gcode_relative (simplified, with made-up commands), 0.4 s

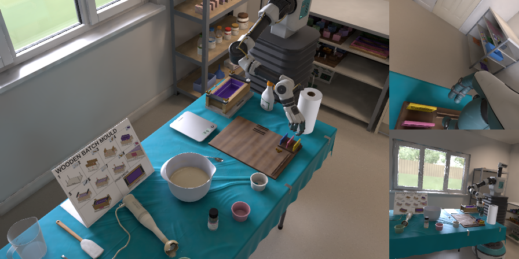R 422 -527 150, 1 0 -100, 97 -23 1, 32, tips 15 23 124, 24 70 125, 7 70 125, -10 40 66, -22 39 60. Base. Camera 1059 -1887 1434, -52 53 -67, 72 70 0

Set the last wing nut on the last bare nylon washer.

G91 G1 X-0.2 Y-7.5 Z-8.3 A0.1 B0.0 C-2.0 S32.6
